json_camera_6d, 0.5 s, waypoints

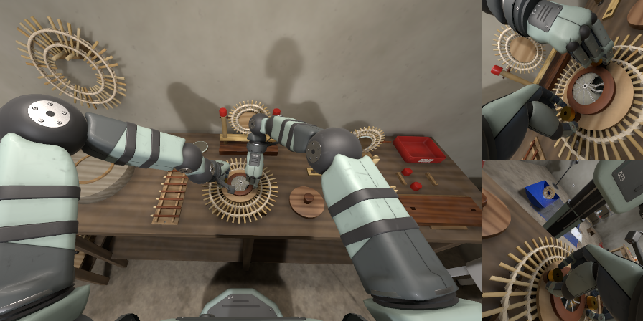R 52 74 676, 1 63 77, -21 76 -62, 19, tips 14 17 105, 13 60 105, 5 37 57, -8 34 52. L -61 73 682, 0 65 76, -33 72 -61, 18, tips 12 -17 104, 13 -61 105, 5 -36 59, -8 -34 53. Base. Head 0 50. Camera 649, 0 -64 -77
{"right": {"position": [0.052, 0.074, 0.676], "rotation": [0.979, 0.156, -0.135, -0.206, 0.757, -0.620], "gripper": 0.019, "thumb": [0.014, 0.017, 0.105], "index": [0.013, 0.060, 0.105], "middle": [0.005, 0.037, 0.057], "ring": [-0.008, 0.034, 0.052]}, "left": {"position": [-0.061, 0.073, 0.682], "rotation": [0.944, 0.254, -0.211, -0.330, 0.720, -0.611], "gripper": 0.018, "thumb": [0.012, -0.017, 0.104], "index": [0.013, -0.061, 0.105], "middle": [0.005, -0.036, 0.059], "ring": [-0.008, -0.034, 0.053]}, "base": [0.000, 0.000, 0.000], "head": [-0.001, 0.879]}

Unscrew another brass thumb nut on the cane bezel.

{"right": {"position": [0.052, 0.073, 0.676], "rotation": [0.277, 0.746, -0.605, -0.961, 0.217, -0.172], "gripper": 0.019, "thumb": [0.013, 0.017, 0.104], "index": [0.013, 0.062, 0.105], "middle": [0.005, 0.037, 0.061], "ring": [-0.009, 0.034, 0.056]}, "left": {"position": [-0.061, 0.071, 0.682], "rotation": [0.152, 0.757, -0.635, -0.988, 0.115, -0.100], "gripper": 0.019, "thumb": [0.011, -0.018, 0.104], "index": [0.013, -0.061, 0.105], "middle": [0.005, -0.037, 0.062], "ring": [-0.008, -0.034, 0.055]}, "base": [0.000, 0.000, 0.000], "head": [-0.001, 0.879]}
